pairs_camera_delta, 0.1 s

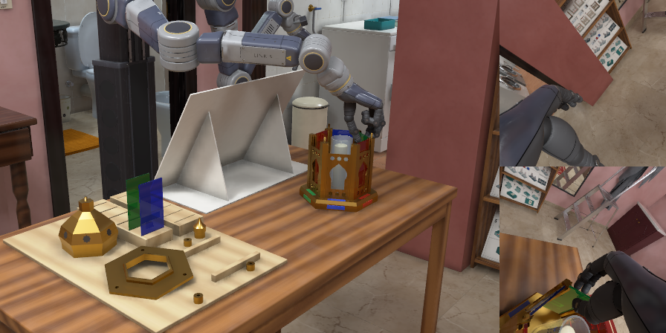R 264 -71 1444, 8 94 33, 97 -15 20, 11, tips 14 33 124, 23 59 125, 7 60 125, -10 42 59, -22 40 53. L 210 -353 2186, -1 94 33, -88 14 -44, 96, tips 15 12 123, 21 -106 124, 4 -106 125, -13 -107 122, -28 -104 102. Base. Camera 553, 1 -94 -33

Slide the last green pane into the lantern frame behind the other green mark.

R: position x=+0 y=+0 z=+0 grip=+2 thumb thumb_x=+1 thumb_y=-1 thumb_z=+0 index index_x=+1 index_y=+1 index_z=+1 middle middle_x=+0 middle_y=+1 middle_z=+0 ring ring_x=+0 ring_y=+0 ring_z=+4 little little_x=+0 little_y=-1 little_z=+3 | L: position x=+0 y=+0 z=+0 | base forward=+0 left=+0 turn_left=+0.0
